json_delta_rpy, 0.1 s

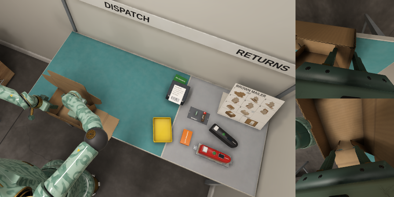R 490 -93 85, -2 1 -100, 100 -1 -2, 62. L 477 104 56, 33 -15 -93, 17 98 -10, 46. Base. Camera 278 -531 1235, 36 10 -93, 38 -92 5

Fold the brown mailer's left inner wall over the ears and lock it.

{"right": {"grip": 0.57}, "left": {"position": {"x": 4.3, "y": 2.0, "z": -6.1}, "rotation": {"roll": 1.3, "pitch": -0.2, "yaw": 2.9}, "grip": 0.39}}
